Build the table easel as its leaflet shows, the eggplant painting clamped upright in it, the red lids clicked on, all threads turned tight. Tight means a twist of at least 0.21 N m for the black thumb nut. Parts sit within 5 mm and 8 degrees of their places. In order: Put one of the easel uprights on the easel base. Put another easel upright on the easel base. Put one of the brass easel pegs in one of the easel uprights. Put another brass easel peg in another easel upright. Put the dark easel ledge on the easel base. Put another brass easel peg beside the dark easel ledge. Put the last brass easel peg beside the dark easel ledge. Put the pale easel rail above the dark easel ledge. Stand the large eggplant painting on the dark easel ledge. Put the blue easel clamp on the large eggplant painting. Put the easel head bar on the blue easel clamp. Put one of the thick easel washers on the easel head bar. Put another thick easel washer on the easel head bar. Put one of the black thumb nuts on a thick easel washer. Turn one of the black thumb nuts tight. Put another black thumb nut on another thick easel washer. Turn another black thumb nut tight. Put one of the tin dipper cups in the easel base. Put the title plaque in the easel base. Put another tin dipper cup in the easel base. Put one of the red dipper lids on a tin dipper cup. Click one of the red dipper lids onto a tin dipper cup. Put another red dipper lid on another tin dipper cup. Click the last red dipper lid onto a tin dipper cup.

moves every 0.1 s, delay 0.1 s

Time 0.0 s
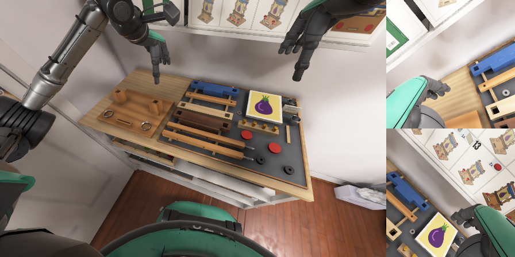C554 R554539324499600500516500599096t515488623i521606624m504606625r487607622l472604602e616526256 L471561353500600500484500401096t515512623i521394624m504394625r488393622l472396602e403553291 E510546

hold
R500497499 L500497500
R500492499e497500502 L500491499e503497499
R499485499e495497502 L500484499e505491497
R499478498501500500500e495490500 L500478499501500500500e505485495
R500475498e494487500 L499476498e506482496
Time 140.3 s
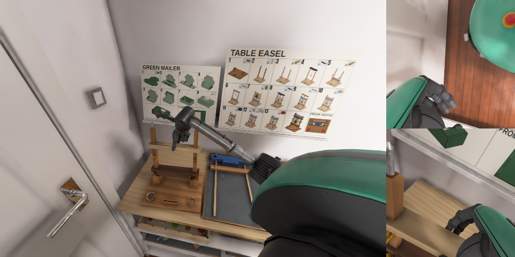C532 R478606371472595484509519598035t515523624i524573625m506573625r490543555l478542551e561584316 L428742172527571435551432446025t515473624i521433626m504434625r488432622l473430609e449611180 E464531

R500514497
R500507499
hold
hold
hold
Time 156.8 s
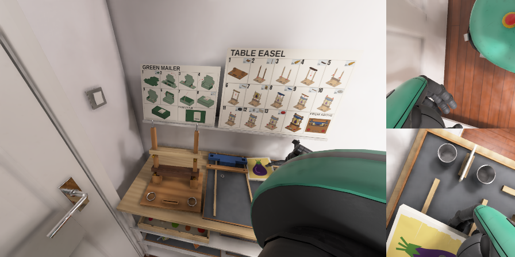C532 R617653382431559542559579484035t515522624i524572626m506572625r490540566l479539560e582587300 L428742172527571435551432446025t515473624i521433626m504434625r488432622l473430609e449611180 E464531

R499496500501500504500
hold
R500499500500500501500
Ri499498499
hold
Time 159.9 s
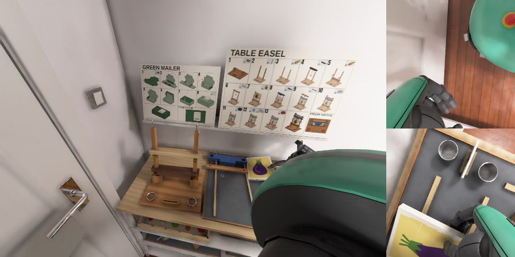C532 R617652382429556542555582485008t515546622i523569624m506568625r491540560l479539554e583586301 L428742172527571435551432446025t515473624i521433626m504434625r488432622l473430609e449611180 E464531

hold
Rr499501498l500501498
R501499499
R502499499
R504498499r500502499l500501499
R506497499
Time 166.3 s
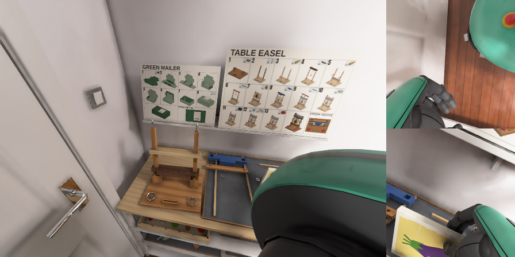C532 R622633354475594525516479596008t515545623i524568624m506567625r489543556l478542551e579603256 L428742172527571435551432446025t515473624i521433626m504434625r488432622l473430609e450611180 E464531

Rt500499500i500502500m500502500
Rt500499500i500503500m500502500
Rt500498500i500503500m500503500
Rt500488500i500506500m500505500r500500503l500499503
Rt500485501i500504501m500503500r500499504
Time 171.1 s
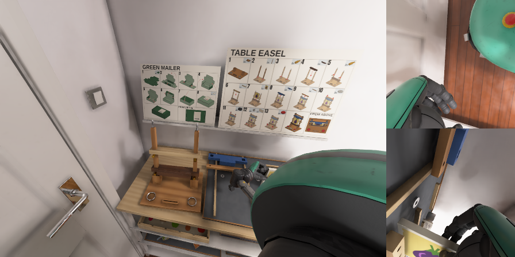C532 R600644361594531483518500598010t515531625i524556625m506555626r490541566l479539560e574605267 L428742172527571435551432446025t515473624i521433626m504434625r488432622l473430609e450611180 E464531

Rt503526491i497487496m499493495r500500497l501500497
Rt503526490i497486494m499490494l501500497
Rt503524490r500500497l501501497
Rr500500497l501500498
Rl500500498
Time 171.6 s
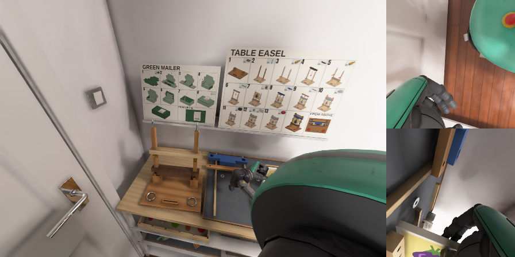C532 R600644361594531483518500598007t514534624i525554626m507556625r490541561l479540555e574605267 L428742172527571435551432446025t515473624i521433626m504434625r488432622l473430609e450611180 E464531

Rt504524491r500500497l500500498
hold
Rr500501497l500501498
R500500500
hold
Rt505524491m499490495r499501499l500501499
hold
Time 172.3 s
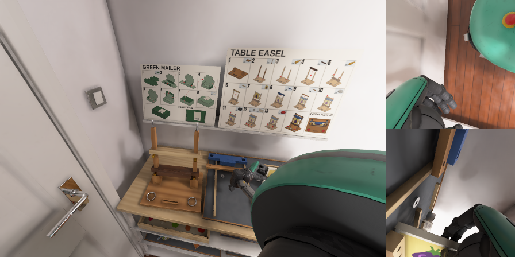C532 R600644361594531483518500598007t514534624i525554626m506556625r490542557l478541551e574605267 L428742172527571435551432446025t515473624i521433626m504434625r488432622l473430609e450611180 E464531

hold
R500498500
R500494500
R502487499501498502500
R505481498501496504500
R510475496502493509500i495486494r500501499
R513469494503490514500
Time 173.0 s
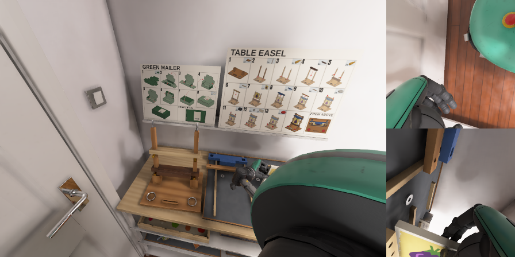C532 R602638360593536487514500599007t515534624i525554626m506556625r490542557l478541551e579603261 L428742172527571435551432446025t515473624i521433626m504434625r488432622l473430609e450611180 E464531

R512465491503487520500
R508462489502486525500e527476464
R498460488500486527500e525475471
R486460489498488529500e520479481
R473462489496491529500e514486494
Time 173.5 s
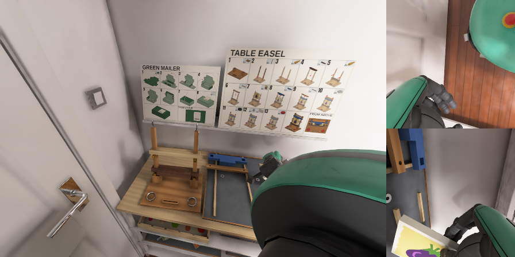C532 R604620356569572509490497599007t515534625i522555626m506556625r490543556l478541551e592592245 L428742172527571435551433446025t515473624i521433626m504434625r488432622l473430609e449611181 E464531

R463463489494493528500
R456466490492495526500
R451470491491497523500m499492496
R448473493491499521500
R446476494491501520500
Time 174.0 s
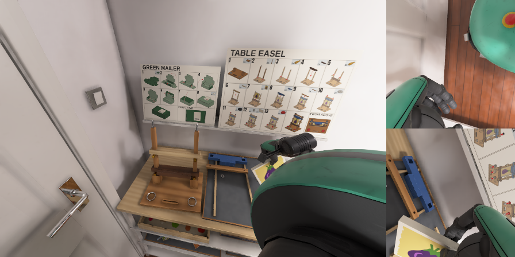C532 R580602350528596505480501598007t515534625i522555626m506556625r490543556l478541551e594592254 L428742172527571435551432446025t515473624i521433626m504434625r488432622l473430609e449611180 E464531

R444478495490502518500e498504541
R443480496490502517500e498500542
R443482497491503515500e500495541
R443483498492504514500e504488540
R442485500492505513500e509479540
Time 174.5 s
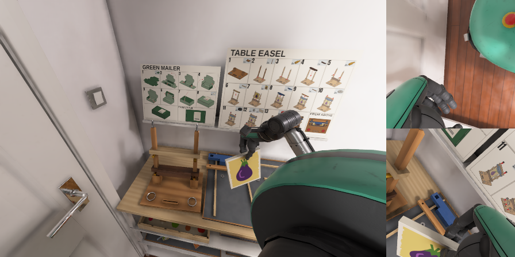C532 R548591347497599489481510598007t515534625i522555626m506556625r490543556l478541551e594590275 L428742172527571435551432446025t515473624i521433626m504434625r488432622l473430609e449611180 E464531

R441487501493505513500e506477541
R441488503494506512500
R441490504495508510500
R440492507496509509500
R441495509498511508500t503524491i498484494m500493497
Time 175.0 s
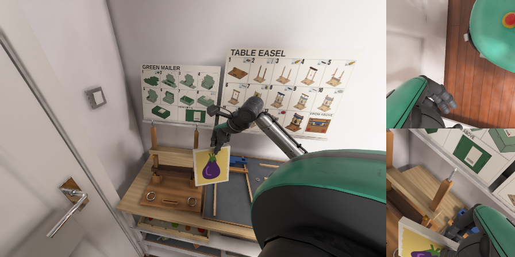C532 R516585347476595479488518598007t515534625i522555626m506556625r490543556l478541551e593577299 L428742172527571435551432446025t515473624i521433626m504434625r488432622l473430609e450611180 E464531

R445498513501513505500e475483541
R449502518503515503500e462497536
R455505522505516502500
R461509524506515500500
R472510523506513498500
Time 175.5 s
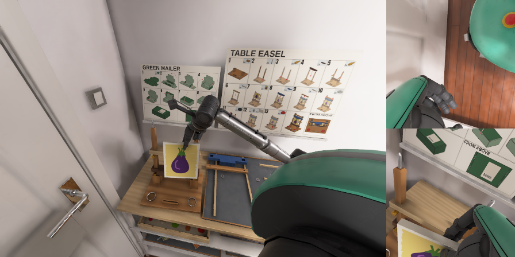C532 R488586355467594489510515598007t514534624i522555626m506556625r490543556l478541551e574577316 L428742172527571435551432446025t515473624i521433626m504434625r488432622l473430609e449611181 E464531

R482509521505510498500
R492506516504506499500
R498504510502503500500
R500502505
hold
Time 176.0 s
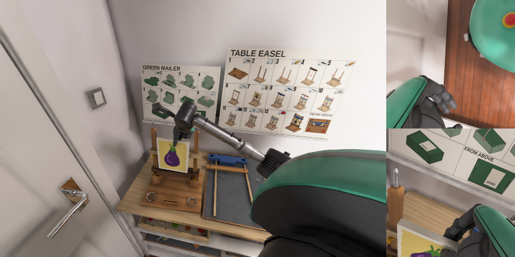C532 R481590364468595499522509597007t514534624i522555626m506556625r490543556l478541551e566578318 L428742172527571435551432446025t515473624i521433626m504434625r488432622l473430609e449611181 E464531

hold
R500500501501498499500
R500502502502496499500
R500504503501496499500
R500506503500496499500
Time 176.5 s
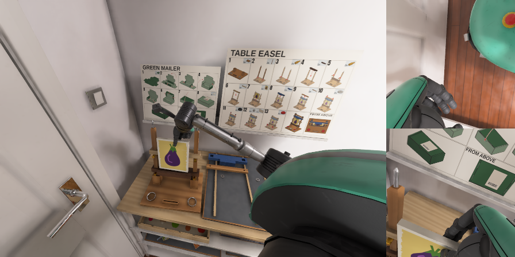C532 R481591365469595499518507598007t514534624i522555626m506556625r490543556l478541551e567578318 L428742172527571435551432446025t515473624i521433626m504434625r488432622l473430609e449611181 E464531

R500506503498498499500
R500506504496499500500
R500504505494500501500
R501503506494500501500
R501502504496500501500
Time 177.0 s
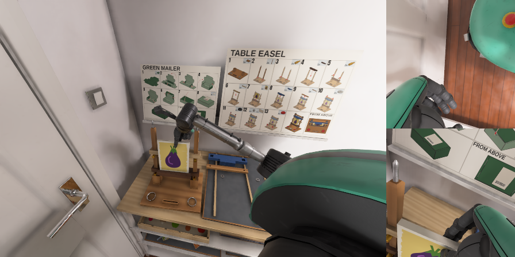C532 R481594367469595492516514598007t514534624i522555626m506556625r490543556l478541551e566578318 L428742172527571435551432446025t515473624i521433626m504434625r488432622l473430609e449611181 E464531

R501501502498500500500
R500500501
hold
R500500500
Rt503523491i498484492m500493497
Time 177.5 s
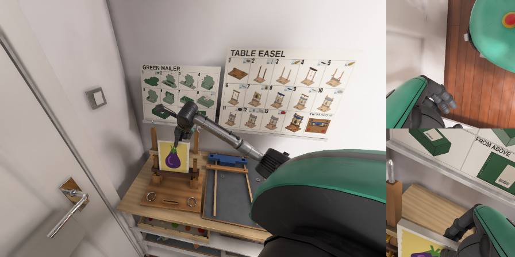C532 R481595368469595489516516597007t514534624i522555626m506556625r490543556l478541551e566578318 L428742172527571435551432446025t515473624i521433626m504434625r488432622l473430609e449611181 E464531

hold
hold
hold
hold
hold
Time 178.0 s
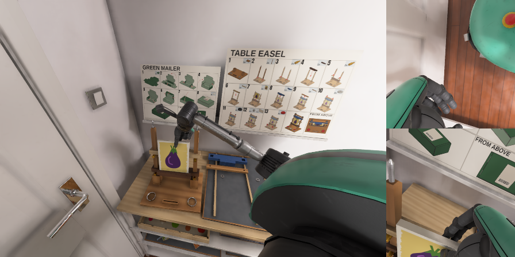C532 R481595368469595489516516597007t515534624i524554626m506556625r490543556l478541551e566578318 L428742172527571435551432446025t515473624i521433626m504434625r488432622l473430609e449611181 E464531

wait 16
Rt502520493i497486494m499495498
Rt501508498i499494498m500498499
Rt500499500i500501500m500501500
Rt500499500
Rt500499500i499502500m500502500
Rt500499500i499502500m500502500
Rt500496500i500505500m500505500r500500501
Rt500491499i500511499m500510500r500498503l500499504
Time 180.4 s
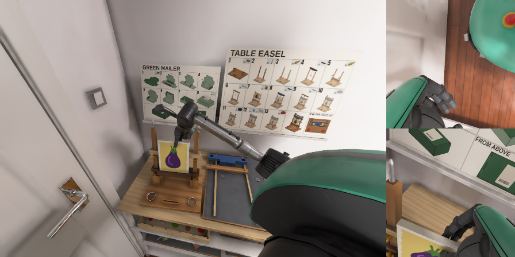C532 R481595368469595489516516597013t515531625i523558626m506559625r490543556l478541551e566578318 L428742172527571435551432446025t515473624i521433626m504434625r488432622l473430609e449611181 E464531

Rt500493499i500511499m500510500r500498506l500499503
Rt500497500i500508500r500500504l501497504
Rr500500502l501499504
Rr500500502l501499504
hold
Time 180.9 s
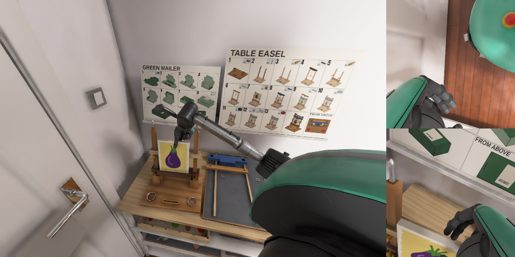C532 R481595368469595489516516597031t514524625i524570626m506569625r490541562l479539557e566578318 L428742172527571435551432446025t515473624i521433626m504434625r488432622l473430609e449611181 E464531

Rr500500502l500500502
Rr500500502
Rr500500502
hold
Rt501499500i500501500m500501500r500499501
R501498500t501493500i500506500m500506500r500499501
R502495500t500488500i500512500m500512500
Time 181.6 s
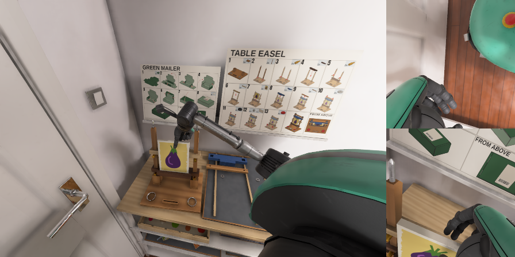C532 R481595368469595489516516597034t515522625i524571626m506571625r490540566l479539559e566578318 L428742172527571435551432446025t515473624i521433626m504434625r488432622l473430609e449611181 E464531

R503489501t500484500i500516500m500516500
R505484501t500486500i500514500m500514500
R505481497
R505478491
R503477483499500502500
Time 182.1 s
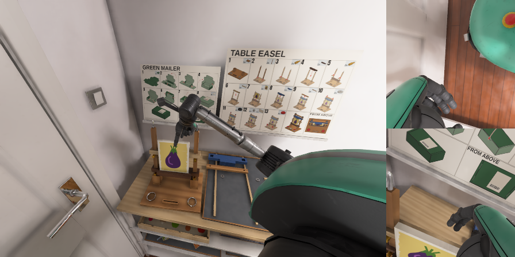C532 R484586366469595489516516597070t515505625i524589626m507589625r490540566l479539559e566576320 L428742172527571435551432446025t515473624i521433626m504434625r488432622l473430609e449611181 E464531

R502479475499499504500
R507484471499499506500e517496496
R516491470498500507500e531493490
R527499475497501507500
R535506482497501506500
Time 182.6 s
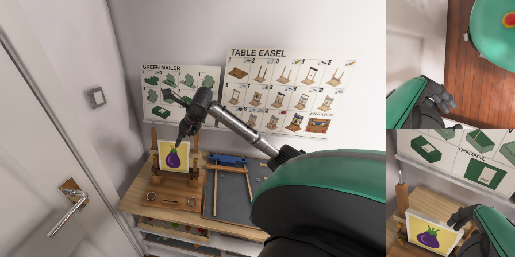C532 R490579352459590487514520597071t515504625i524590626m507589625r490540566l479539559e579574315 L428742172527571435551432446025t515473624i521433626m504434625r488432622l473430609e450611180 E464531

R541514490498501504500e537511462
R545520497498502501500e525527454
R549526502499504499500e518529449
R551530506500504498500
R551534510500503497500
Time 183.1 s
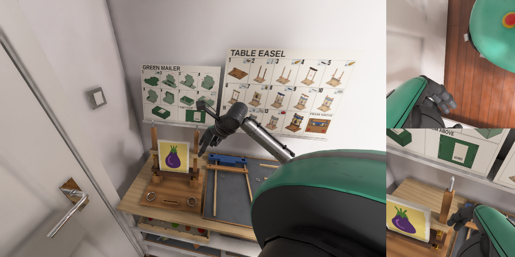C532 R515591351456589488518522596071t515504625i524590626m507589625r490540566l479539559e593584290 L428742172527571435551432446025t515473624i521433626m504434625r488432622l473430609e449611181 E464531

R550535513500503496500
R548536516501503496500e502514463
R546537519502503495500e500511470
R542538522502502495500e501505479
R539538526503501495500
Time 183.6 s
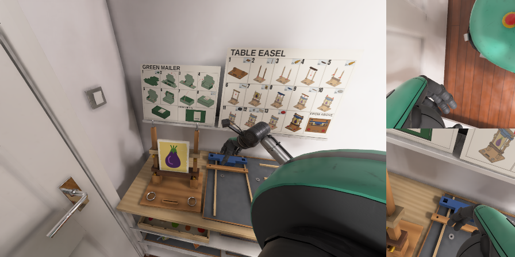C532 R540610360461592491524519595071t515504625i524590626m507589625r490540566l479539559e595590272 L428742172527571435551432446025t515473624i521433626m504434625r488432622l473430609e450611180 E464531

R536540529503500495500
R532541533504500495500
R526540537505499495500
R520539541506498496500
R515538543506497496500
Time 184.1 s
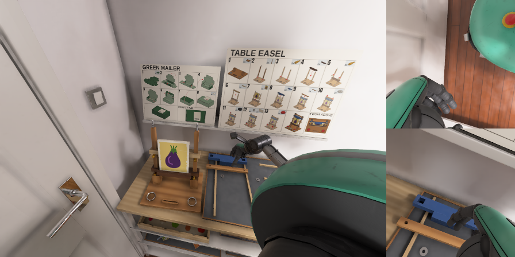C532 R557631379469595498523510597071t515504625i524590626m507589625r490540566l479539559e594590275 L428742172527571435551432446025t515473624i521433626m504434625r488432622l473430609e449611180 E464531

R510535543506496496500
R506531539506496496500
R502525533505497497500
R500518524503498498500
R499511515502499499500
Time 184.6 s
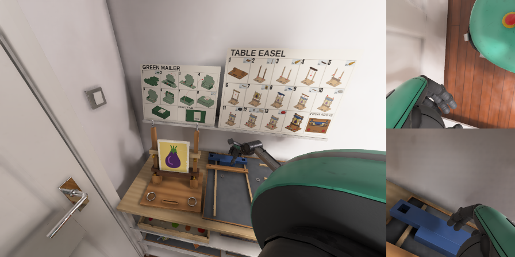C532 R561647397474597503518502598071t515504625i524590626m507589625r490540566l479539559e587591289 L428742172527571435551432446025t515473624i521433626m504434625r488432622l473430609e449611180 E464531

R499506508
hold
hold
hold
R498502504
R498505509
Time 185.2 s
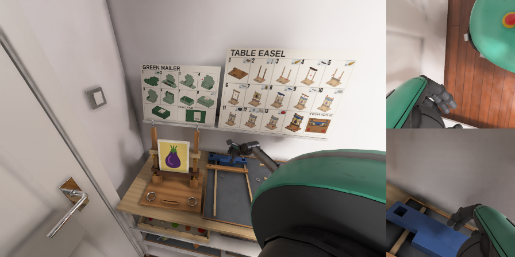C532 R561649400474597504517500598071t515504625i524590626m507589625r490540566l479539559e585591291 L428742172527571435551432446025t515473624i521433626m504434625r488432622l473430609e449611180 E464531

R497510512
R497515512501501500500
R498517508
R499516503
R500511501
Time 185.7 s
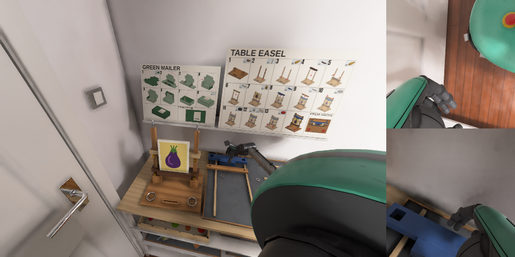C532 R559656405474597505518500598071t515504625i524590626m507589625r490540566l479539559e579592296 L428742172527571435551432446025t515473624i521433626m504434625r488432622l473430609e450611180 E464531

R500506500
R500502500
hold
hold
Rt500501500i500499500m500497500
Rt500503500i500497500m500495500
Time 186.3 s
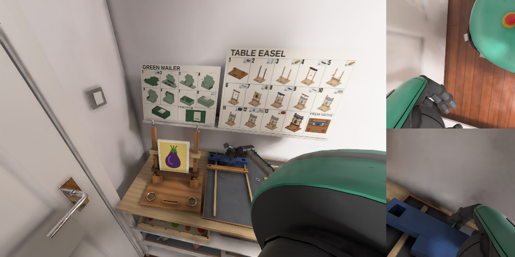C532 R559658405474597505518499598070t515504625i524589626m507589625r490540566l479539559e579592297 L428742172527571435551432446025t515473624i521433626m504434625r488432622l473430609e449611180 E464531

Rm500495500
Rt500503500i500496500m500495500
Rt500503500i500496500m500501500
Rt500503500i500496500m500502500
Rt500503500i500496500
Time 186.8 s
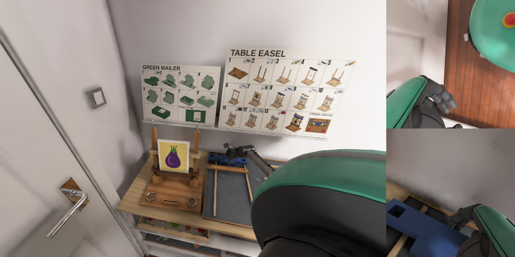C532 R559658405474597505518499598062t515508625i524584626m506586625r490540566l479539559e579592297 L428742172527571435551432446025t515473624i521433626m504434625r488432622l473430609e449611180 E464531

Rt500499500i500501500m500499500
Rt500506500i500498500m500496500r500500499l500500499
Rt501513499i499494499m500492499r500500497l501500497
Rt501519498i499491499m500491498
Rt501517498i499491499r500500497l501501497
Rt501519497i499489499m499490498r500500497l501501497
hold
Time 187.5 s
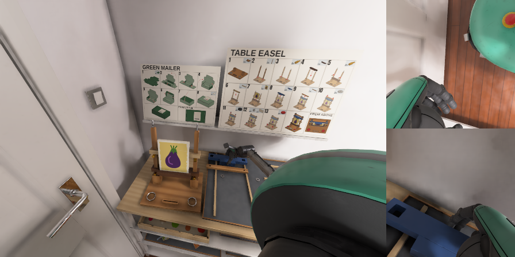C532 R559658405474597505518500598057t515511625i523583625m507583625r490540562l479539556e579592296 L428742172527571435551432446025t515473624i521433626m504434625r488432622l473430609e449611180 E464531

Rr500500497l500500498
Rt501519498l500500498
Rr500501497l500500498
R500498500
R500495500
R501490499r499501499l500501499
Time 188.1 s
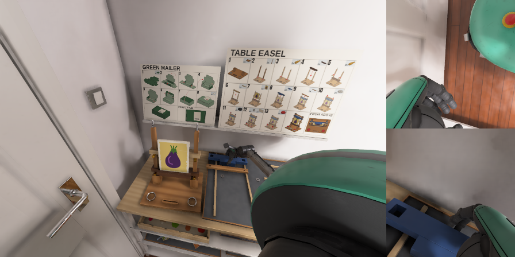C532 R559658405474597505518500598057t515511624i523583625m506583625r490541558l479540552e579592296 L428742172527571435551432446025t515473624i521433626m504434625r488432622l473430609e449611180 E464531

R502485498
R504478494500499500500
R508473487500498499500t500519498r500501499l500501499
R512471477500496499500
R513470468500495499500
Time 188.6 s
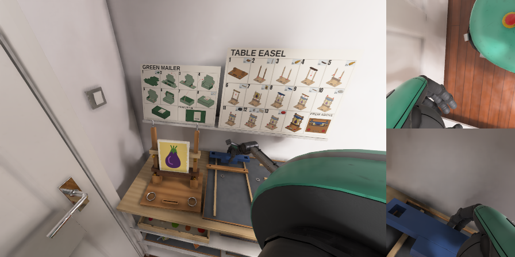C532 R562648401475597505516499599057t515511624i523583625m506583625r490542556l478541551e588590290 L428742171527571435551432446025t515473624i521433626m504434625r488432622l473430609e450611180 E464531

R511470460499494500500
R505471453498494500500
R496471451497494500500
R486472451496494501500e515492465
R477473453496494502500e510493470
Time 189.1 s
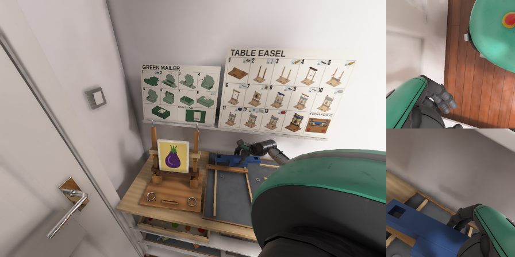C532 R564632378476597501506501600057t514511624i523582625m506583625r490542556l478542551e599586270 L428742172527571435551433446025t515473624i521433626m504434625r488432622l473430609e449611180 E464531

R469475456495495503500e506496476
R463476460494496503500
R459477463494496503500
R455476467494497503500
R452476470494498503500
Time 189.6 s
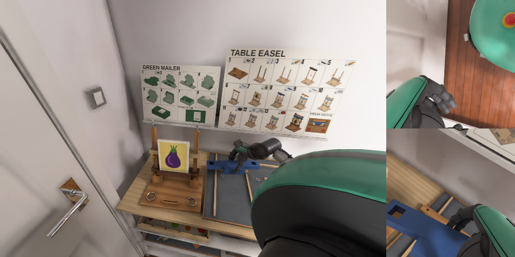C532 R546618355472596490498509600057t514511624i523582625m506583625r490542556l478542551e601585262 L428742172527571435551432446025t515473624i521433626m504434625r488432622l473430609e449611180 E464531

R449476475495498503500e499499521
R447476479495498503500e498498532
R447475484495499503500e494497543
R446473489495500503500e490493553
R447471494495500502500t502519498r500501500
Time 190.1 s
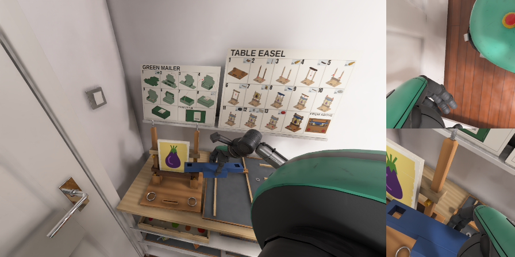C532 R518605343468593481495518598057t514511624i523582625m506583625r490542556l478542551e598583281 L428742172527571435551432446025t515473624i521433626m504434625r488432622l473430609e449611180 E464531

R449470500496501502500e484474566
R455471506e486457564
R466474511498502500500e486457552
R473476514499503500500e477481536
R473475517499503501500
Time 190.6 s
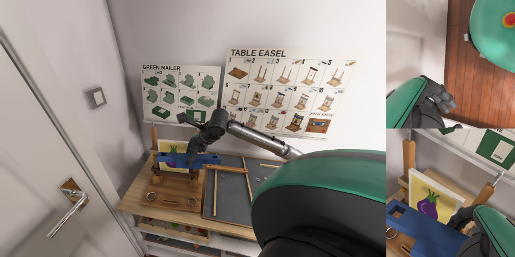C532 R495591344467592477497524597057t514511624i523582625m506583625r490543556l478542551e589567311 L428742171527571435551432446025t515473624i521433626m504434625r488432622l473430609e449611180 E464531

R471469524500503500500
R471464533501504498500
R476462540502505497500
R483464543502505497500
R491469541503504497500
